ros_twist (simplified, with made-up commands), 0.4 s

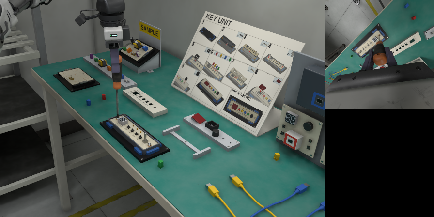R 566 -87 198, 2 -1 -100, 45 89 0, 31. Base. Camera 101 -936 602, 52 70 -49, 81 -59 2

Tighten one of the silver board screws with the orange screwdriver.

twist: {linear: {x: 0.001, y: 0.001, z: 0.011}, angular: {x: 0.01, y: 0.02, z: 1.79}}
gripper: {position: 0.022}
cmd_vel: {linear: {x: 0.000, y: 0.000}, angular: {z: 0.000}}
